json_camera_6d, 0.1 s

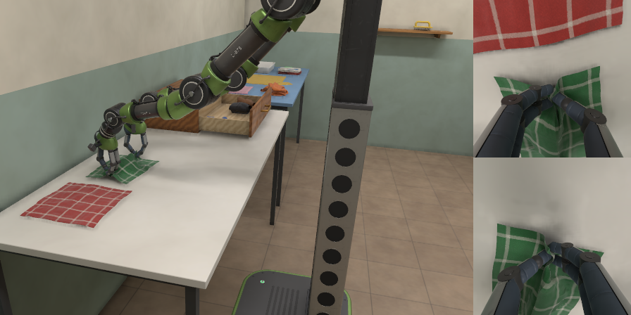R -416 -19 1666, -2 93 37, 100 0 7, 0, tips 0 -9 145, 12 4 146, -12 4 147. L -478 47 1492, -3 93 37, -87 -21 44, 0, tips 0 8 145, 12 -6 146, -12 -4 146. Base. Camera 642, 3 -93 -37
{"right": {"position": [-0.416, -0.019, 1.666], "rotation": [-0.062, -0.368, 0.928, 0.998, -0.001, 0.066], "gripper": 0.000, "thumb": [0.000, -0.009, 0.145], "index": [0.012, 0.004, 0.146], "middle": [-0.012, 0.004, 0.147]}, "left": {"position": [-0.478, 0.047, 1.492], "rotation": [-0.487, 0.306, -0.818, -0.873, -0.205, 0.443], "gripper": 0.000, "thumb": [0.000, 0.008, 0.145], "index": [0.012, -0.006, 0.146], "middle": [-0.012, -0.004, 0.146]}, "base": [0.000, 0.000, 0.000]}

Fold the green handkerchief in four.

{"right": {"position": [-0.414, -0.043, 1.656], "rotation": [-0.079, -0.366, 0.927, 0.996, 0.001, 0.085], "gripper": 0.000, "thumb": [0.000, 0.001, 0.141], "index": [0.012, -0.003, 0.143], "middle": [-0.012, -0.005, 0.143]}, "left": {"position": [-0.473, 0.023, 1.482], "rotation": [-0.508, 0.302, -0.807, -0.860, -0.225, 0.458], "gripper": 0.000, "thumb": [0.000, -0.002, 0.140], "index": [0.012, 0.001, 0.142], "middle": [-0.012, 0.004, 0.142]}, "base": [0.000, 0.000, 0.000]}
